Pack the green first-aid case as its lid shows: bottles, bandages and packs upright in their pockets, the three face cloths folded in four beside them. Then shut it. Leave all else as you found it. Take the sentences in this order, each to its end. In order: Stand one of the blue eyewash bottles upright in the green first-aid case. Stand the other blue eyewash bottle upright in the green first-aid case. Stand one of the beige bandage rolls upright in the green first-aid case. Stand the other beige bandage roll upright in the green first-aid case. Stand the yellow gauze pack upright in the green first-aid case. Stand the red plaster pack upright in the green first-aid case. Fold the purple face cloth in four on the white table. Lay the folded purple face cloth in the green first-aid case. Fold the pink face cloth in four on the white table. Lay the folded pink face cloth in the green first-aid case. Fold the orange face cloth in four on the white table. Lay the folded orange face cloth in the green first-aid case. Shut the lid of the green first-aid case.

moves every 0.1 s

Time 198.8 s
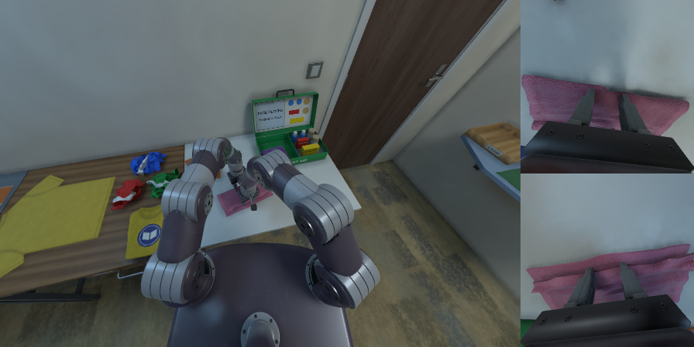C554 R484707355494599510412500452044e508591318 L473708373505599490588500548044e464596337 E500554

hold
R501501499500500500496 L500501499500500500496
hold
R501501499500500500496 L501501499500500500496
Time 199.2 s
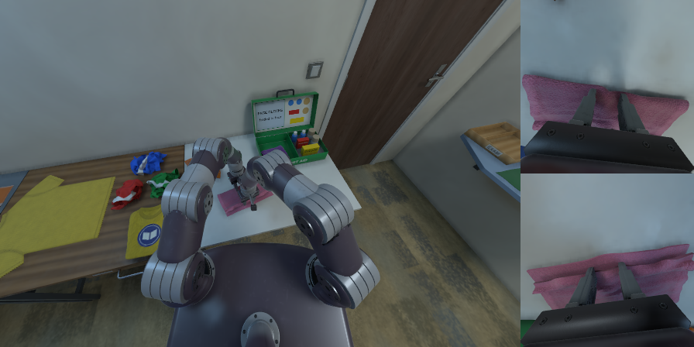C554 R484707355494599510412500452041e508591318 L473708373505599490588500548041e464596337 E500554

hold
R501501499499500500496 L500501499500500500496
hold
R501501499500500500496 L500501499500500500496
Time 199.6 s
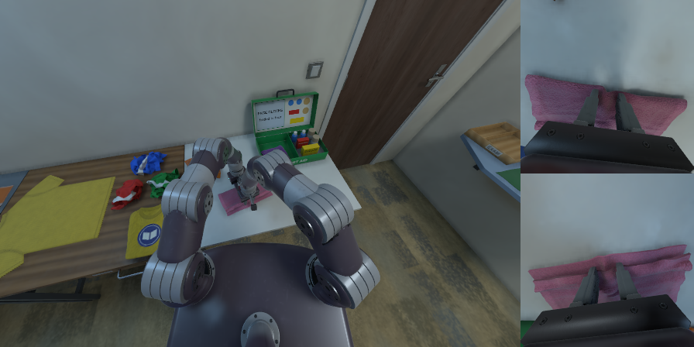C554 R484707355494599510412499452029e508591318 L473708373505599490588500548029e464596337 E500554

hold
R501501499500500500496 L500501499500500500496
hold
R501501499500500499496 L500501498500500500496
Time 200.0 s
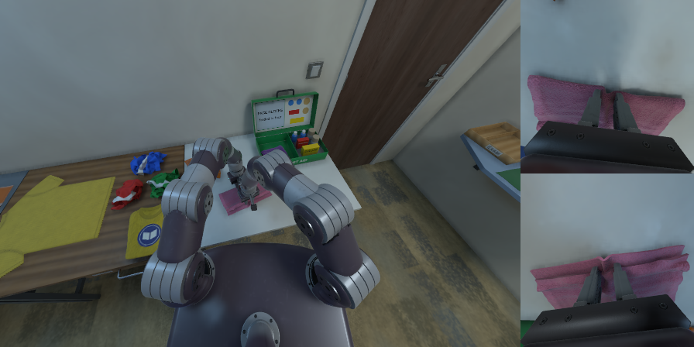C554 R484707355494599510412499452025e509591318 L473708373505599490588500548025e464596337 E500554

hold
R501501499500500500496 L500501499500500500496
hold
R501501499500500500496 L500501498500500500496
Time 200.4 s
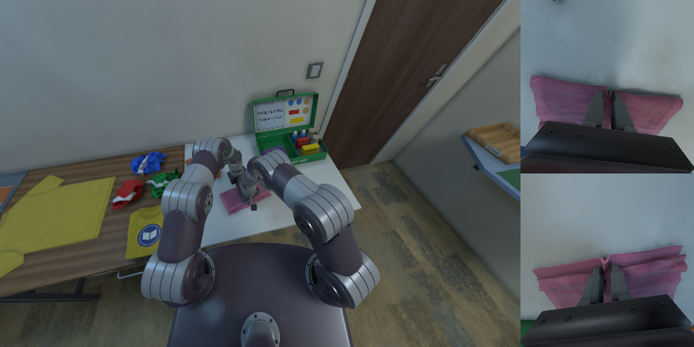C554 R484707355494599510412500452018e508591318 L473708373506599490588500548019e464596337 E500554

hold
R501501498499500500496 L500501499500500500496
hold
R501501499500500500496 L500501498500500500496
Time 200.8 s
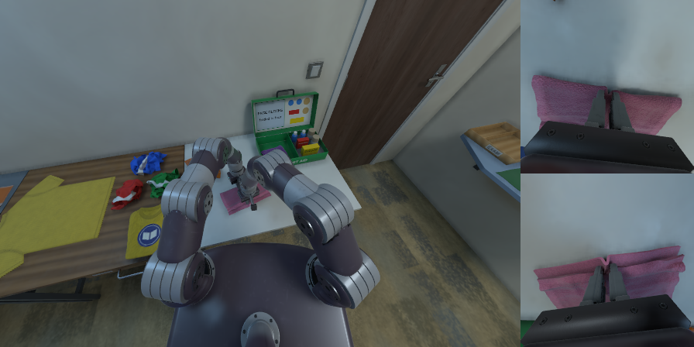C554 R484707355494599510412499452013e509591318 L473708373506599491587500548014e464596337 E500554

hold
hold
hold
R501501499500500499497 L500501498499500501497
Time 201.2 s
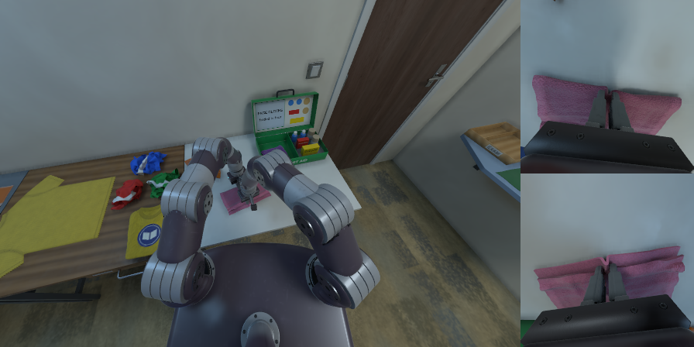C554 R484707355494599510412500452011e508591318 L473708373506599490587500549012e464596337 E500554

hold
L500502499
hold
hold
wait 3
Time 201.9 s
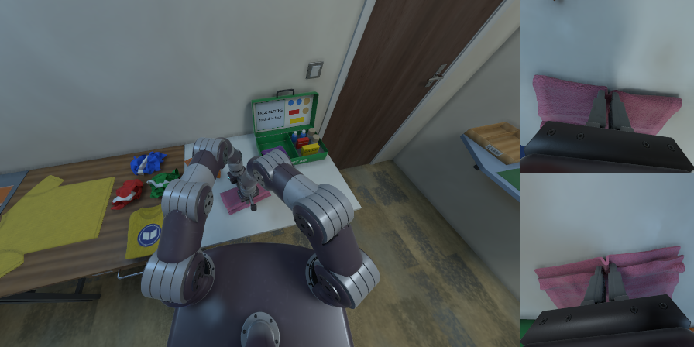C554 R484707355495599510412500452011e508591318 L473708374505599490587500548012e464596337 E500554

R501487499 L500487498
R501473499 L500472498
R501464498500500500497 L500464499501500500497
R501461498 L500461498
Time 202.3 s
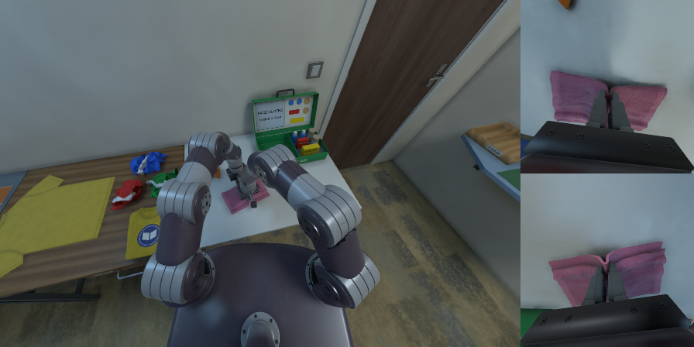C555 R484697354494599510412500452011e510583315 L473699373505599491587500548011e464587334 E500554

R500459499 L500459498
R500459500 L501458499
R501459500499499500500 L501459500499499500500
R503460501500497499500 L500460500499498500500
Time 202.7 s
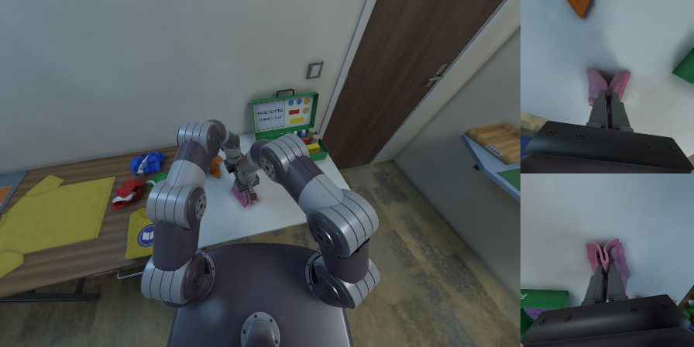C554 R485679354494599510413500451011e514570311 L473681373506599491587500549011e463575329 E500554

R504465502500495499500 L500464500500495499500
R505470504500493498500 L500469500500493498500
R506476506501490498500 L499475501501490498500
R507480508501488498500 L499479502501488498500
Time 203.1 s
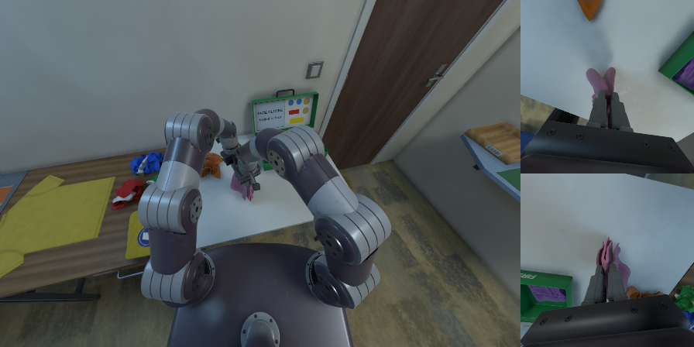C554 R487666356495599511418502442011e517563307 L472668374509599493582497558011e461566325 E500554

R508484509502487498500 L500484502501487498500
R509487509502487498500 L500487502502487498500
R509491509502487497497 L500490502502487498500
R508493510502487498500 L501493502502487498500
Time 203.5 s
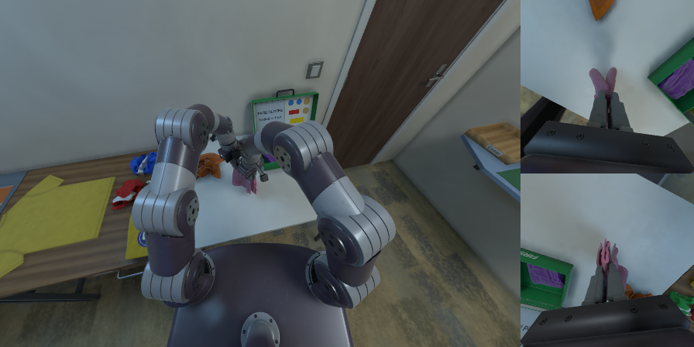C554 R490661361496599513432507427010e520560307 L472662375513599497568493573011e459562322 E500554

R507496511502487498500 L501495502502487498500
R507497511503488498500 L501497502502487498500
R508497511503488498500 L501497502503487498500
R508496511503487499500 L501496502503487498500
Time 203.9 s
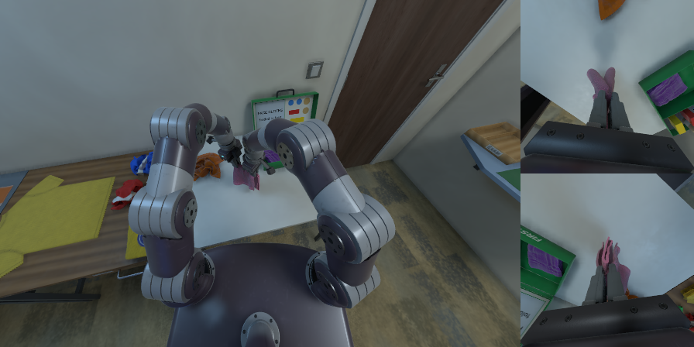C555 R493659366496599515447511416009e522560309 L473661376515599504553489584010e459560320 E500554

R507496511502487499500 L502496502502487499500
R506496512503487499500 L502497502502487499500
R507497512503487499500 L502496502503487499497
R506497512503487499500 L502496501503487499500
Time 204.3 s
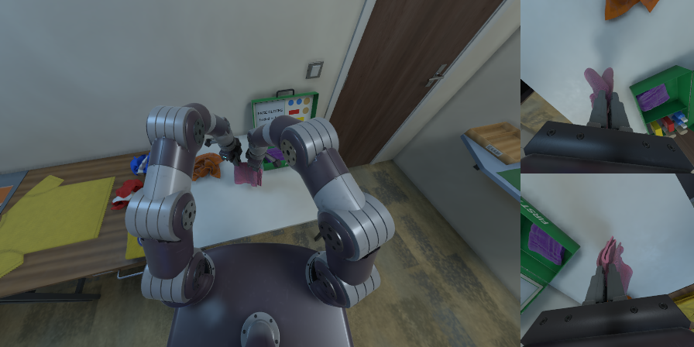C555 R496658372494598518468516407009e524561311 L473659378516598511532484593010e459558317 E500554

R506496512503487499500 L503496501503487499500
R506496511503487499500 L503496502503487499500
R506496511503487499500 L503496501503487499500
R506497512503487499500 L504497501503487500500
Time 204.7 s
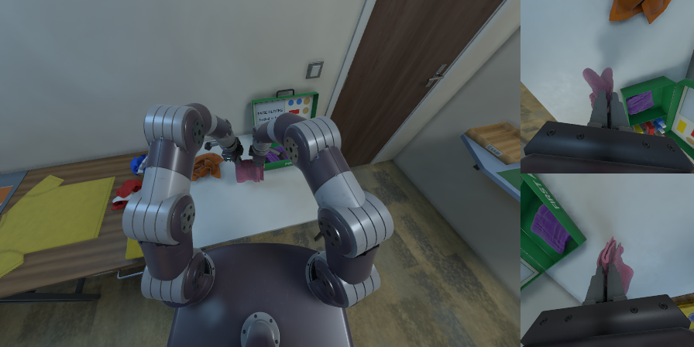C554 R499657378491597521487520403009e526562313 L474658379514597519513480597009e460556315 E500554

R505497512503487500500 L504496501503487500500
R505496512503488500500 L504496501503487500500
R505496512504488500500 L504496501503487500500
R504496512504487500500 L504496501503487500500
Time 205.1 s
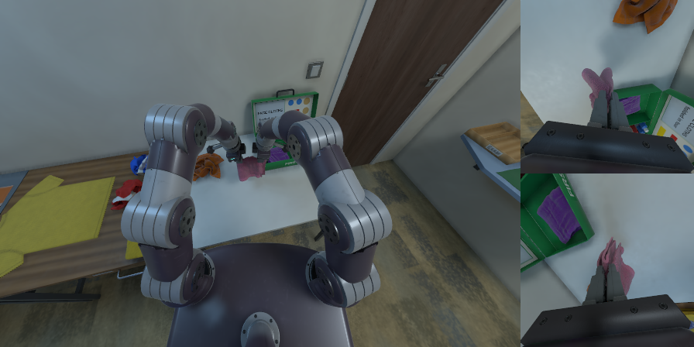C555 R500656383488596523503524403008e528562315 L476657380510596524497476597009e462555314 E500554

R504496512503487500500 L504497501503487500500
R503497511503488500500 L504497501503487500500
R502498507502492500500 L503498500502492500500
hold
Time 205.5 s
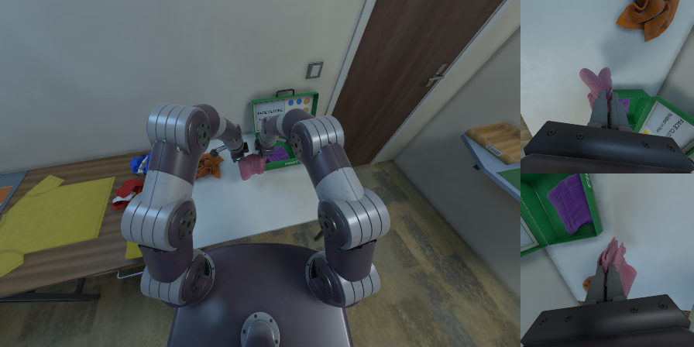C555 R501655388484596524519527406008e529564317 L478656381506595529481472594009e464554312 E500554

hold
hold
hold
hold
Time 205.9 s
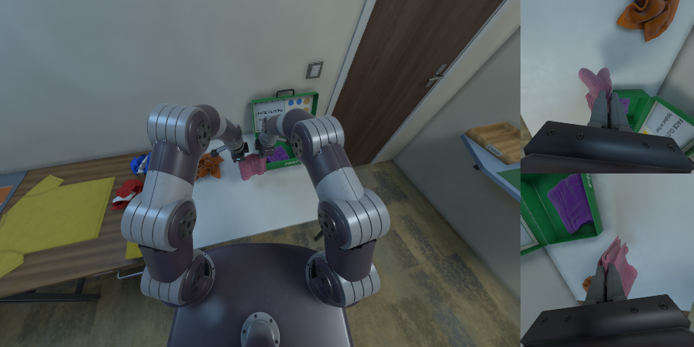C554 R501655388484596524519527406008e529564317 L478656381506595530481472594009e464554312 E500554

hold
hold
hold
hold
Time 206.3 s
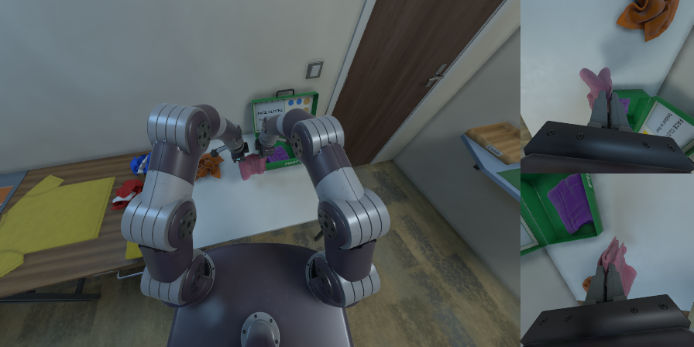C555 R501655388484596524519527406008e529564317 L478656381506595529481472594009e464554312 E500554

hold
hold
hold
hold
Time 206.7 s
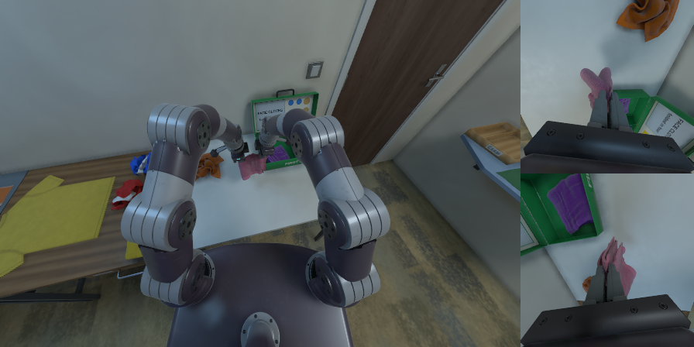C555 R501655388484596524519527406008e529564317 L478656381506595529481472594009e464554312 E500554

hold
hold
hold
hold
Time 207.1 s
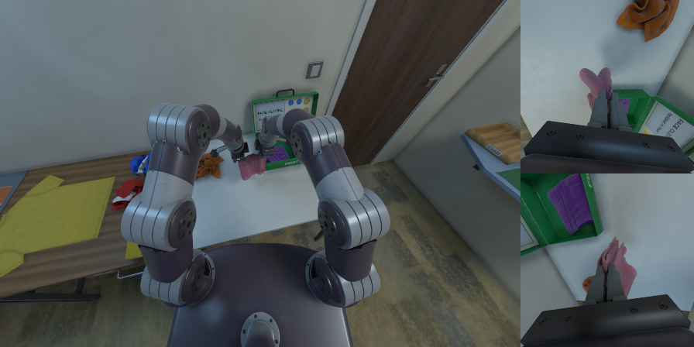C555 R501655388484596524519527406008e529564317 L478656381506595529481472594009e464554312 E500554

hold
hold
hold
hold
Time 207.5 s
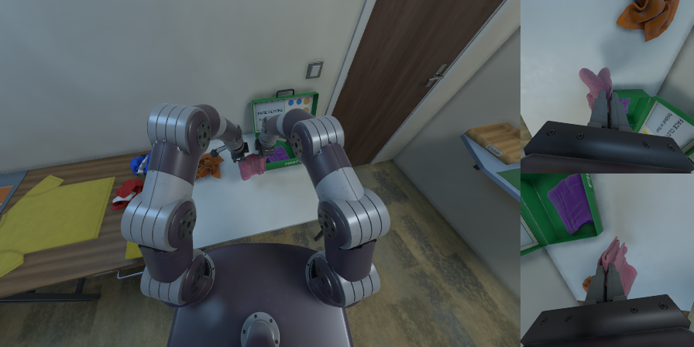C555 R501655388484596524519527406008e529564317 L478656381506595529481472594009e464554312 E500554

hold
hold
hold
hold
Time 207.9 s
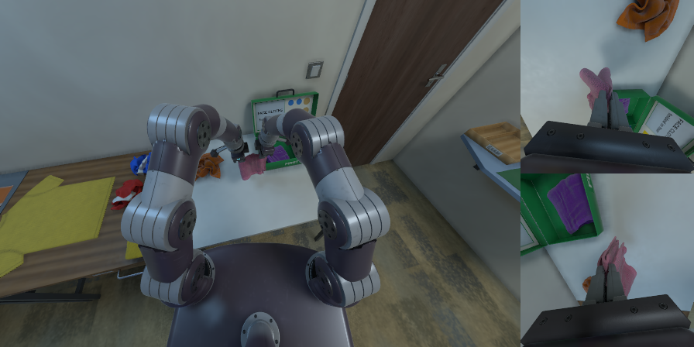C555 R501655388484596524519527406008e529564317 L478656381506595529481472594009e464554312 E500554

hold
hold
B503497500
B511491501
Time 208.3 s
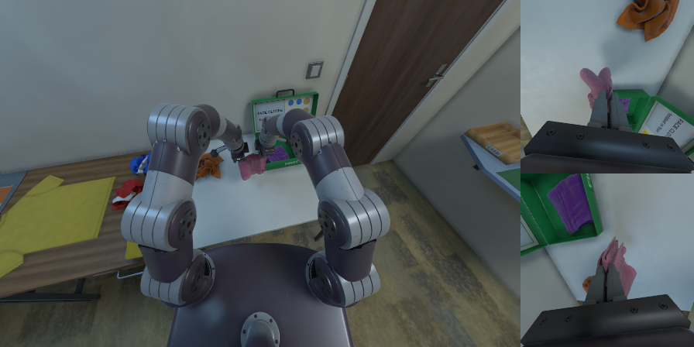C554 R502654388484596525519527406008e530564318 L478656381506595530481472594009e464554313 E500554

B521483502
B530475503
B538469504
B544464504
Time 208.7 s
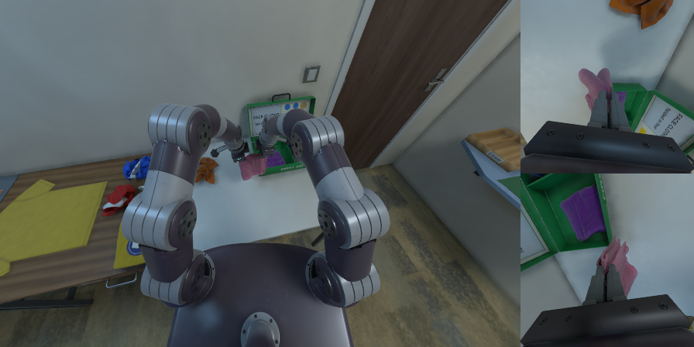C554 R502654388484596525519528406008e530564318 L478656381506595530481472594009e465554314 E500554

B547462504
L499499499500499500500 B549461505
L499498498 B548461505
B545463504
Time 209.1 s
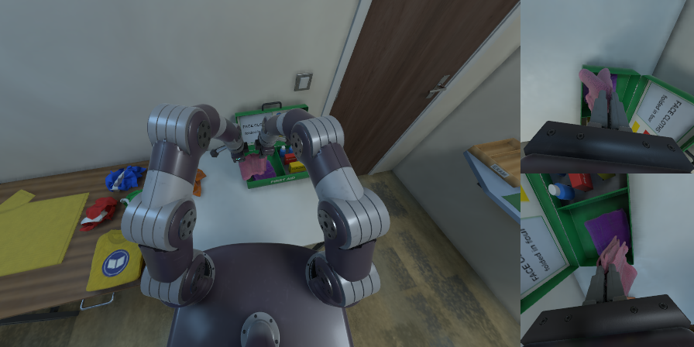C555 R501655388484596524519527406008e529564317 L477656381506595529480472594009e464554312 E500554

B540467503
B533473503
B524480503
B515488502
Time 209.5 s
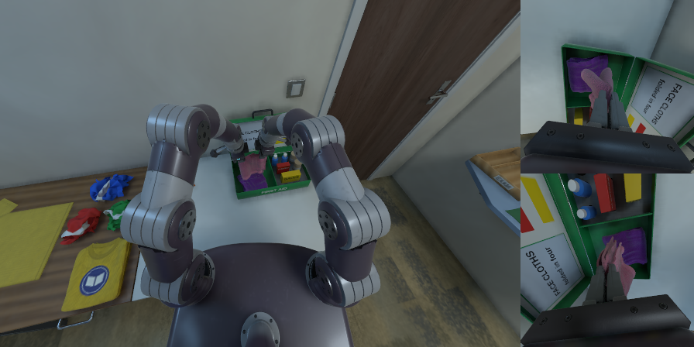C555 R501655387483596524519527406008e528564315 L477656380505595529481472594009e463554311 E500554

hold
hold
hold
hold
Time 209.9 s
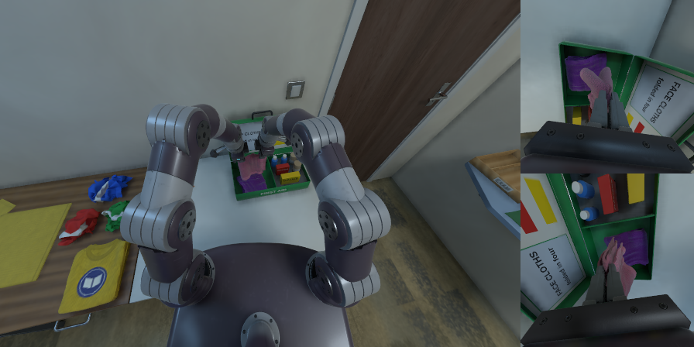C554 R501654387484596525519528406008e530564317 L478656380506595530480472594009e464554313 E500554

hold
hold
hold
hold
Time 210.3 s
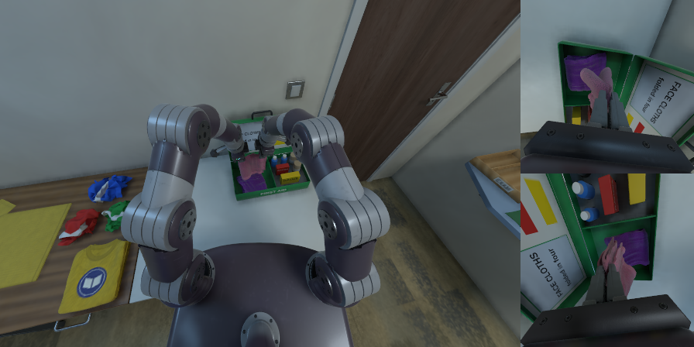C555 R501655387483596524519527406008e529564317 L477656381506595529481472594009e464554312 E500554

hold
L500499499
hold
hold
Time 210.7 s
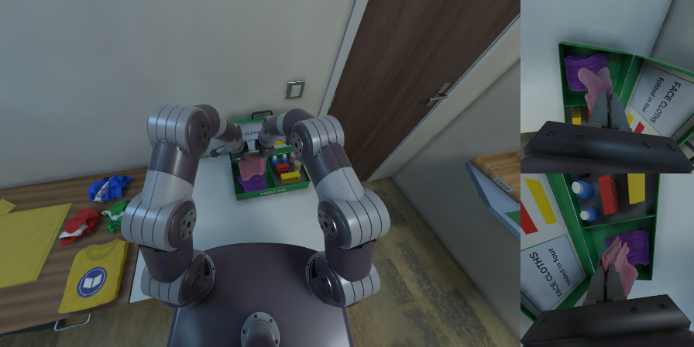C554 R501655388484596524519527406008e529564317 L478656381506595529481472594009e464554312 E500554

hold
hold
hold
hold
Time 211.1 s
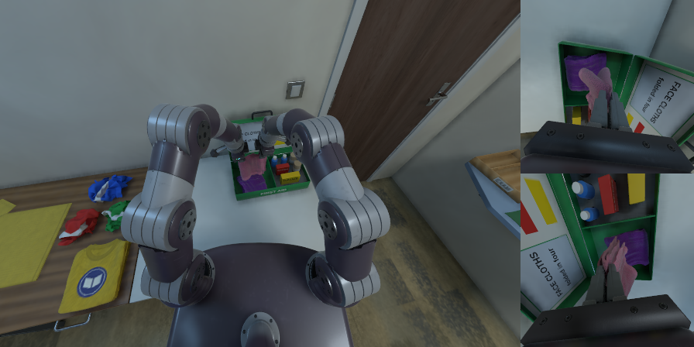C554 R501655388484596524519527406008e529564317 L478656381506595529481472594009e464554312 E500554

hold
hold
hold
hold
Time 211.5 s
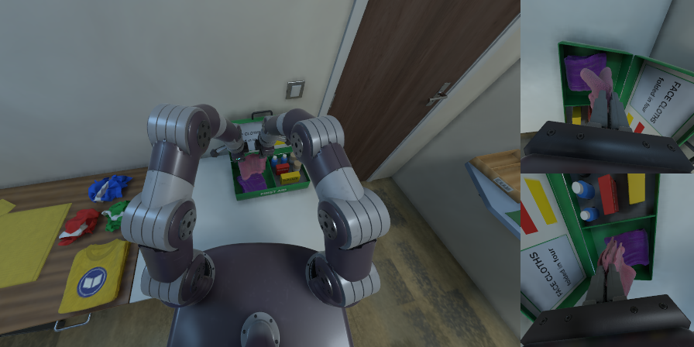C555 R501655388484596524519527406008e529564317 L478656381506595529481472594009e464554312 E500554

hold
hold
hold
hold
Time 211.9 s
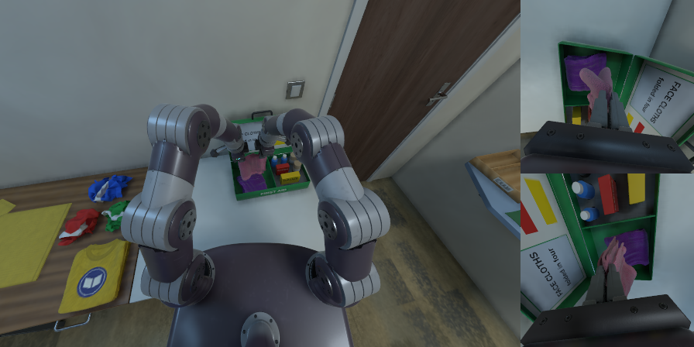C555 R501655388484596524519527406008e529564317 L478656381506595529481472594009e464554312 E500554

hold
hold
hold
hold
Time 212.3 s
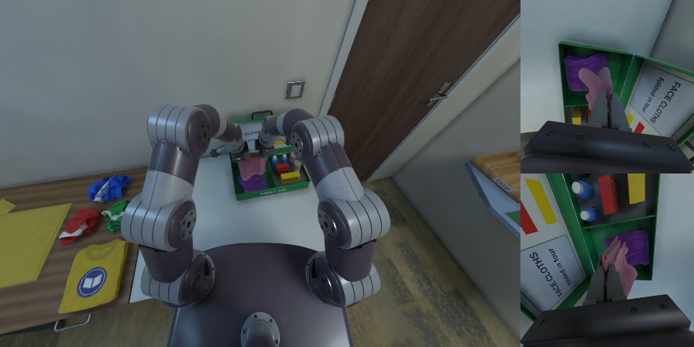C555 R501655388484596524519527406008e529564317 L478656381506595529481472594009e464554312 E500554

hold
hold
hold
hold
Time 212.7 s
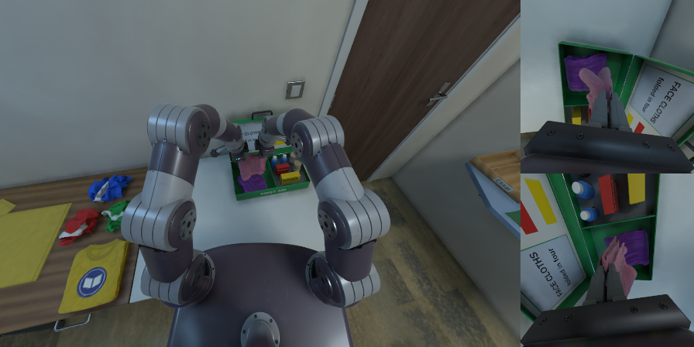C555 R501655388484596524519527406008e529564317 L478656381506595529481472594009e464554312 E500554

hold
R500505490496500499500 L500505490496500499500
R500511481492499499500 L500511481492499498500
R500514480491499498500 L499514479491499498500
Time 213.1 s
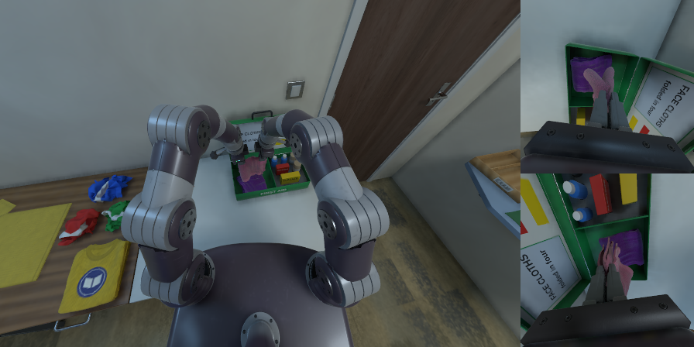C554 R501657384484597519520522404008e529565317 L478659377507597524480478595009e464555313 E500554

R500515482492500498500 L499515482491500499500
R500516486493500498500 L500516486492500499500
R501517489494499499500 L500517490494499499500
R500516494495499499500 L499517495496499499500
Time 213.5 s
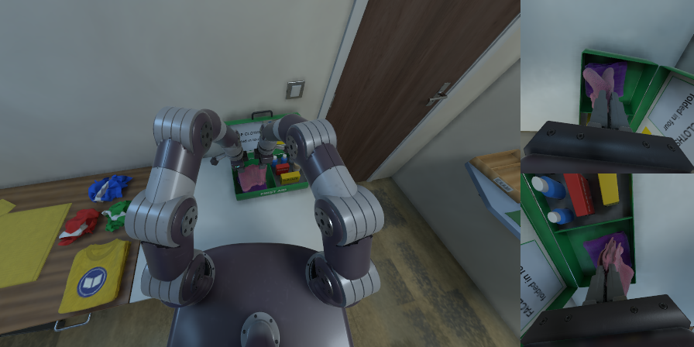C554 R501665378487599508521511403008e527568320 L478666371509599513479489597009e464558316 E500554

R500515499497500499500 L499515499497500499500
R499514504498500500500 L499514503
R499512506499500500500 L499512506499500500500
R499510508 L499510509499500500500
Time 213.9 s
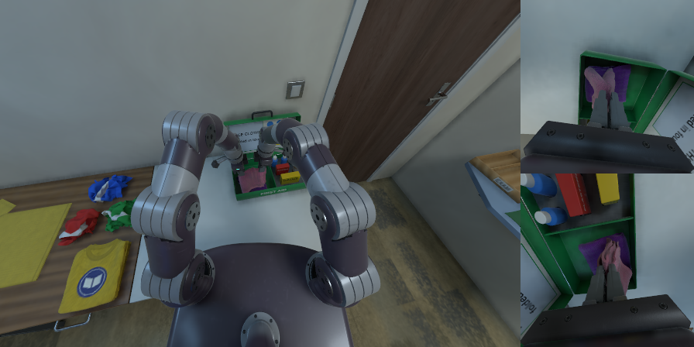C555 R501671379487599504521507402008e526574323 L477673372509599510479492598008e464563320 E500554

R499509510 L498509510
R498508511 L497508510
R498507511 L497507511
R498507511 L497507512
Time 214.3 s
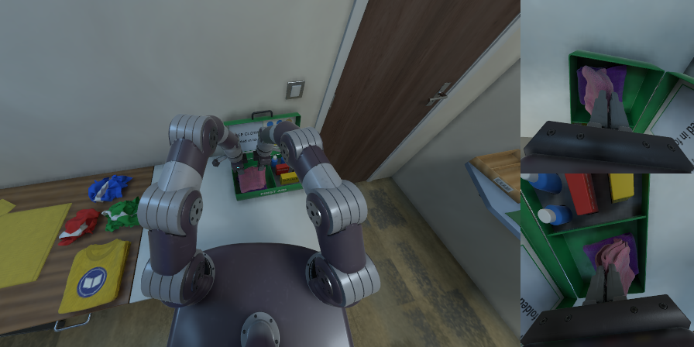C555 R500675384487599504521507402008e525580327 L476677377510599509479493598008e463568325 E500554

R498508511 L497507511
R498508512501500500500 L498508511501500500500
R498508511 L498508511
R498508511501500500500 L497508511
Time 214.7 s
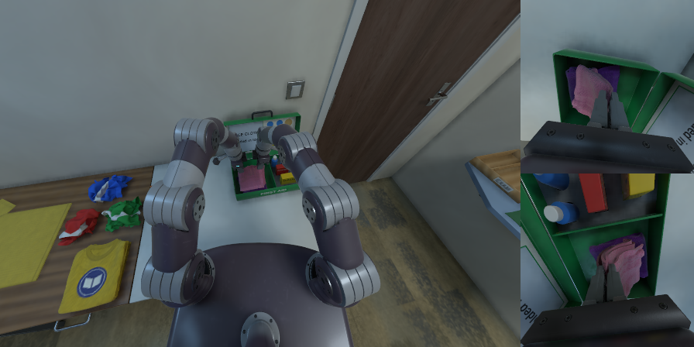C555 R498680390487599505521507403008e524588331 L475681383510599510479492598008e462575329 E500554

R498508510 L497507510501499501500
R499505505501500500500 L499504505
L500501501501500500500
hold
